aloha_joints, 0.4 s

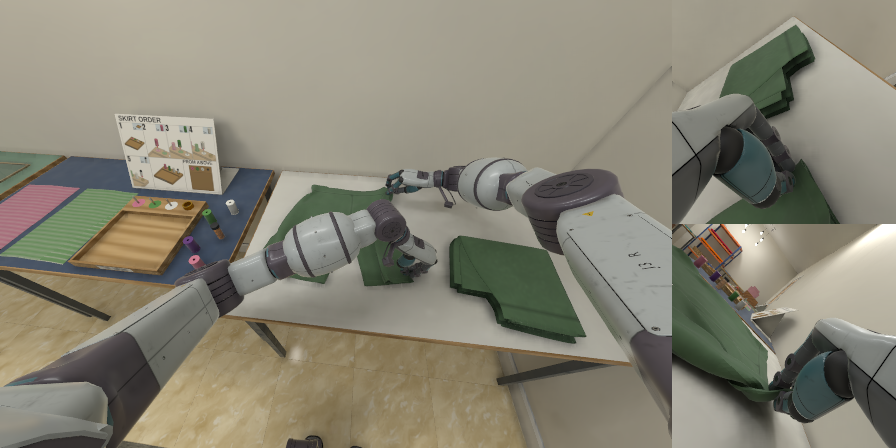R joints 100 22 -130 33 -149 -67 -136, 920 -140 54, 30 57 -77, -5 81 58, 0, tips 20 46 154, 35 61 154, 5 61 153. L joints 64 17 -64 100 57 -67 -19, 565 -193 22, 0 -1 -100, -9 100 -1, 0, tips 21 -44 151, 29 -61 153, 6 -66 153. Torso joints 482. Base. Camera 192 9 662, 65 7 -76, 11 -99 0
[1.125, 0.291, -1.116, 1.747, 0.995, -1.173, -0.332, 0.00, 0.021, -0.044, 0.151, 0.029, -0.061, 0.153, 0.006, -0.066, 0.153, 1.746, 0.382, -2.274, 0.570, -2.606, -1.177, -2.376, 0.00, 0.020, 0.046, 0.154, 0.035, 0.061, 0.154, 0.005, 0.061, 0.153, 0.482, 0.000, 0.000, 0.000]

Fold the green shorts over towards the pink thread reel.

[1.156, 0.296, -1.107, 1.784, 1.005, -1.233, -0.295, 0.42, 0.021, -0.023, 0.153, 0.030, -0.092, 0.155, 0.006, -0.092, 0.155, 1.746, 0.382, -2.274, 0.570, -2.606, -1.177, -2.376, 0.00, 0.025, 0.075, 0.142, 0.028, 0.043, 0.147, 0.006, 0.055, 0.150, 0.482, 0.000, 0.000, 0.000]
